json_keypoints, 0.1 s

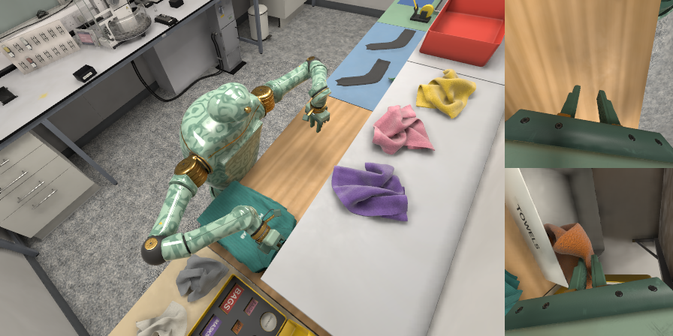R 594 -274 190, 86 1 -52, 52 0 86, 10. L 362 312 150, 0 2 -100, -94 34 1, 32. Base. Camera 705 -458 1054, -42 38 -82, 79 60 -12
{"right": {"points": [491.1, -275.2, 251.7, 586.1, -274.0, 176.9, 601.6, -273.9, 202.6]}, "left": {"points": [362.2, 310.3, 270.2, 337.5, 321.0, 150.4, 386.4, 303.3, 150.0]}, "base": [0.0, 0.0, 0.000]}

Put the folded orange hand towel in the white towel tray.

{"right": {"points": [477.9, -275.2, 251.3, 573.0, -274.1, 177.4, 583.9, -274.0, 194.2]}, "left": {"points": [362.3, 310.4, 270.1, 337.5, 321.1, 150.3, 386.4, 303.4, 150.0]}, "base": [0.1, -0.1, 0.000]}
